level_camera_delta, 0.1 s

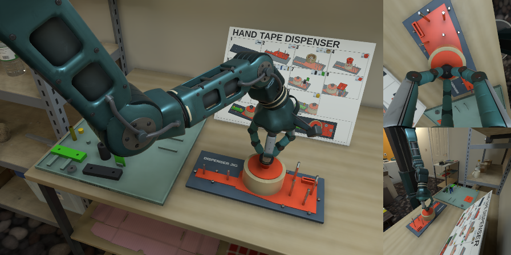R 178 502 519, -1 100 0, -97 -1 -23, 21, tips 0 -19 153, 16 9 153, -17 10 153. Base. Camera 614, -1 63 78, 100 1 0

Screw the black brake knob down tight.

R500511500501500499501t500499500i500500499m501500500 B500500500
